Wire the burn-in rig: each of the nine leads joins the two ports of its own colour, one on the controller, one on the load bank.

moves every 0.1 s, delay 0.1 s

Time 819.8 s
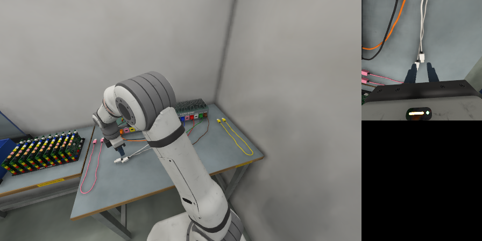C540 R420649356500600500568500427027e481541306

R510522503500502500500
R508531503
R504532501500501500500
R501528500
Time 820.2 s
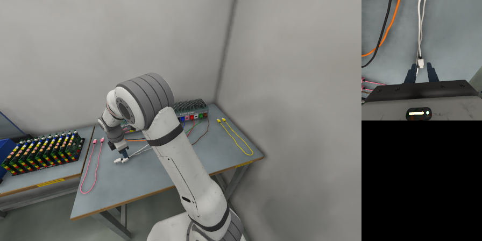C540 R423657357500600500567500425027e480543308

R500520500500500500473
R499510501
R498503502
hold
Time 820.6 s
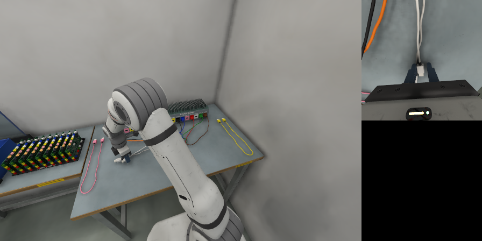C540 R423666357500600500566500425022e476546312

hold
hold
hold
hold
R500484500
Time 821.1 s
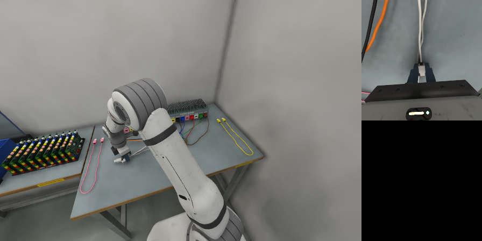C540 R423666357500600500566500425017e476547312

R500468502500503500500
R502462511500515501500
R503468523499528501500
R503481532499538502500
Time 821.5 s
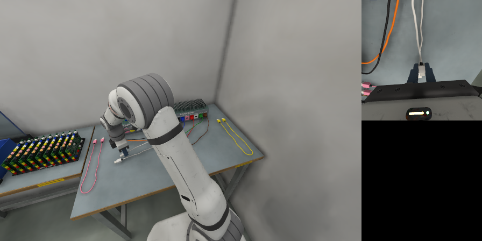C540 R423652362499600500549500413017e481543310

R504494535499544502500
R504500536500546502500
R504500537500546502500
R505500537501546503500
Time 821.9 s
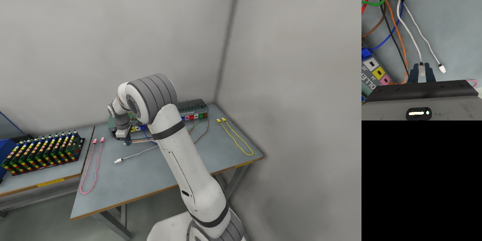C540 R425651377496600500485500401017e482546317

R505500537502546503500
R505500537502546502500
R505501537502546501500
R505502537502546501500
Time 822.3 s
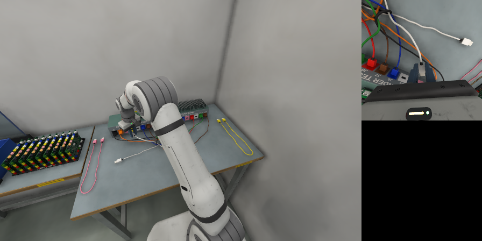C540 R428651393494600506426500433017e482551324

R505505534502542501500
R503514522502528501500
R502522509501512500500
R500516501501503500500
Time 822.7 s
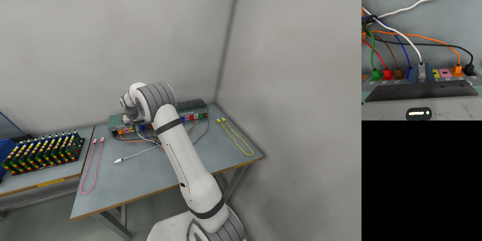C540 R429657403497599510405500470017e480557330

hold
hold
hold
hold
hold
